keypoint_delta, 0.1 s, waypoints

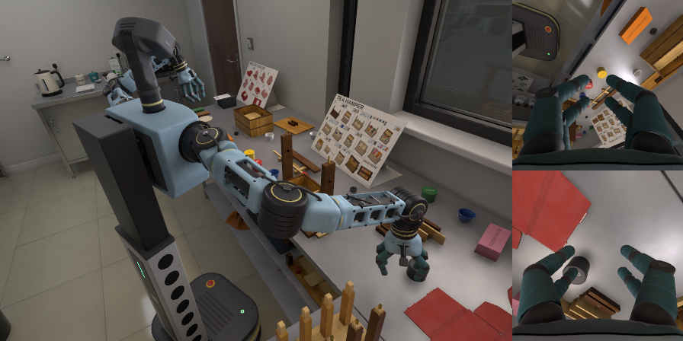R 333 677 507, 11 99 -5, -92 12 36, 62, tips 19 -39 131, 19 39 131, -19 39 131, -19 -39 131. L -304 409 1281, 29 96 5, 39 -16 91, 22, tips 19 19 131, 19 -19 131, -19 -19 131, -19 19 131. Base. Camera 753, -5 54 84, 100 9 0

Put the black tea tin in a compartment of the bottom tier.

R520495510505499498497500501t500500500i500501500m500501500r500499500 L500500500502499505498501497i500499501m500500499r500501500 B500500500
